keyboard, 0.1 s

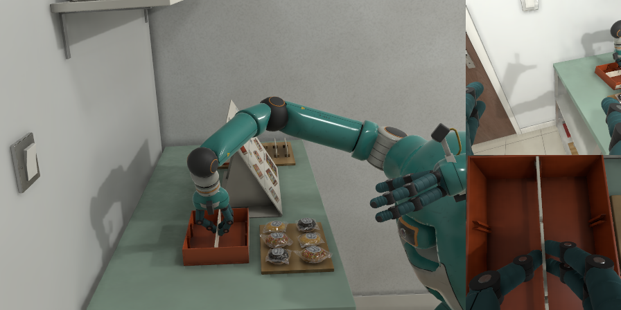R -80 626 1363, 7 91 40, 100 -6 -4, 0, tips 0 -8 145, 12 7 146, -12 7 146. L 223 357 861, -91 35 20, 26 14 96, 126, tips 0 75 145, 12 -74 147, -12 -74 147. Base. Camera 671, -2 30 95, 100 6 0

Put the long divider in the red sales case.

R> f3
